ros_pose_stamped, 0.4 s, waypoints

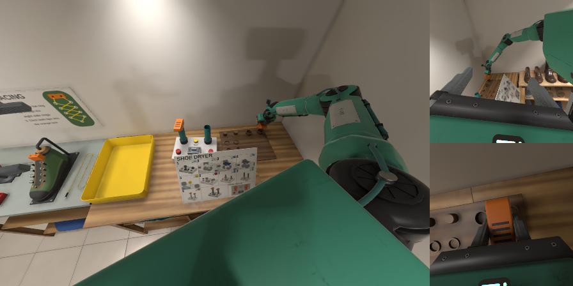R 636 -671 129, 37 -14 -92, -34 -94 0, 41. L 430 202 662, -10 -99 -11, -92 13 -37, 110. Base. Head -27 52. Camera 123 -36 857, 55 -28 -79, -46 -89 0
right_pose: {position: {x: 0.6357, y: -0.6710, z: 0.1295}, orientation: {x: 0.965, y: -0.169, z: 0.199, w: 0.037}}
right_gripper: {position: 0.0414}
left_pose: {position: {x: 0.4303, y: 0.2016, z: 0.6622}, orientation: {x: 0.386, y: -0.636, z: 0.534, w: 0.402}}
left_gripper: {position: 0.1100}
base: {forward: 0.0000, left: 0.0000, turn_left: 0.000}
head: {pan: -0.473, tilt: 0.908}

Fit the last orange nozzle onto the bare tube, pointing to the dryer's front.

right_pose: {position: {x: 0.6494, y: -0.5493, z: 0.2169}, orientation: {x: 0.959, y: -0.198, z: 0.199, w: 0.045}}
right_gripper: {position: 0.0355}
left_pose: {position: {x: 0.4304, y: 0.2026, z: 0.6622}, orientation: {x: 0.386, y: -0.636, z: 0.534, w: 0.402}}
base: {forward: 0.0001, left: 0.0001, turn_left: 0.000}
